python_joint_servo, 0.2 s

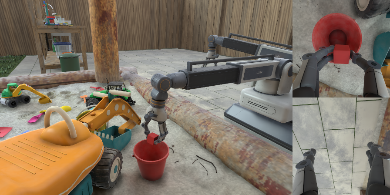R joints -17 100 237 0 -100 -73, 670 21 268, 0 0 -100, 0 100 0, 126, tips 0 -75 146, 12 74 147, -12 74 147. L joints 89 90 252 0 -83 119, 61 872 157, 1 12 -99, 88 47 7, 31, tips 0 25 145, 12 -23 146, -12 -23 146. Torso joints 14. Camera -559 1191 601, 85 -39 -35, -42 -91 0
right.servo_j([-0.298, 1.737, 0.237, 0.000, -1.738, -1.273])
right.gripper.move(0.126)
right.move_thumb(0.000, -0.075, 0.146)
right.move_index(0.012, 0.074, 0.147)
right.move_middle(-0.012, 0.074, 0.147)
left.servo_j([1.558, 1.565, 0.252, 0.008, -1.442, 2.080])
left.gripper.move(0.031)
left.move_thumb(0.000, 0.025, 0.145)
left.move_index(0.012, -0.023, 0.146)
left.move_middle(-0.012, -0.023, 0.146)
torso.move(0.014)

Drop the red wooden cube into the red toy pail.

left.servo_j([1.574, 1.539, 0.258, 0.005, -1.400, 2.064])
left.gripper.move(0.016)
left.move_thumb(0.000, 0.011, 0.140)
left.move_index(0.012, -0.012, 0.143)
left.move_middle(-0.012, -0.013, 0.143)
